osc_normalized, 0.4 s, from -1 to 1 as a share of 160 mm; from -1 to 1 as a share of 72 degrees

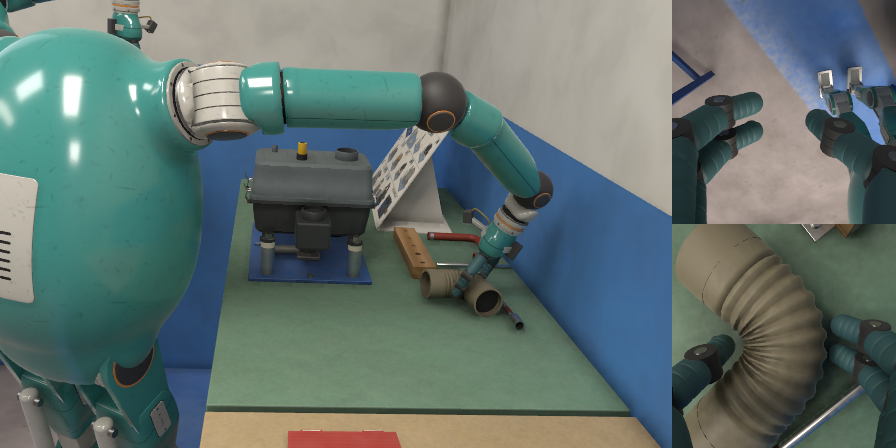R 411 -554 34, 4 41 -91, 99 -11 0, 67, tips 0 -44 145, 12 40 147, -12 40 147. L 402 277 335, 1 4 -100, -25 -97 -4, 30, tips 0 24 146, 12 -23 146, -12 -23 146. Base. Camera -873 -826 572, 87 38 -32, 42 -90 7

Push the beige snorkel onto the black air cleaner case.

[0.000, 0.000, 0.000, 0.000, 0.000, 0.000, 0.16, 0.000, 0.047, 0.000, 0.000, -0.036, 0.000, 0.000, -0.036, 0.000, 0.000, 0.000, 0.000, 0.000, 0.000, 0.000, 0.53, 0.000, 0.000, 0.000, 0.000, 0.000, 0.000, 0.000, 0.000, 0.000, 0.000, 0.000, 0.000]
